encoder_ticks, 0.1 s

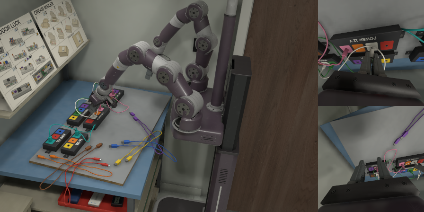R joints 17 -11 24 131 9 23 -19, 335 -261 207, 25 -2 -97, 9 100 1, 36. L joints -19 43 15 87 7 8 -13, 577 4 88, 43 -17 -89, 43 90 4, 11. Torso joints 752. Base. Camera -19 1512 1074, 14 -85 -51, -98 -19 6
2244,1918,2318,3535,2146,2309,1827,36,1829,2536,2216,3039,2125,2138,1900,11,752,0,0,2048

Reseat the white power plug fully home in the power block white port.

2244,1918,2318,3535,2147,2309,1826,36,1830,2525,2218,3048,2130,2138,1893,1,752,0,0,2048
